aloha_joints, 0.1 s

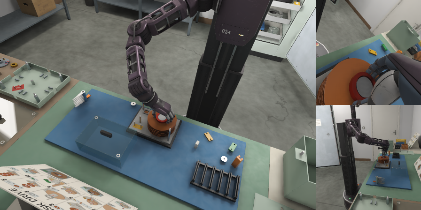R joints 55 47 -74 78 108 -69 -86, 452 -177 107, -2 1 -100, -25 97 1, 53, tips 13 6 104, 17 72 106, 4 70 106, -10 70 102, -23 65 92. Torso joints 827. Base. Camera 987 -20 799, -63 -22 -74, -37 93 5
[0.961, 0.827, -1.300, 1.369, 1.889, -1.202, -1.506, 0.66, 0.013, 0.006, 0.104, 0.017, 0.072, 0.106, 0.004, 0.070, 0.106, -0.010, 0.070, 0.102, -0.023, 0.065, 0.092, 0.827, 0.000, 0.000, 0.000]

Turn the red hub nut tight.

[0.961, 0.827, -1.300, 1.369, 1.889, -1.202, -1.506, 0.65, 0.012, 0.006, 0.104, 0.017, 0.070, 0.106, 0.003, 0.071, 0.105, -0.010, 0.065, 0.102, -0.023, 0.061, 0.092, 0.827, 0.000, 0.000, 0.000]
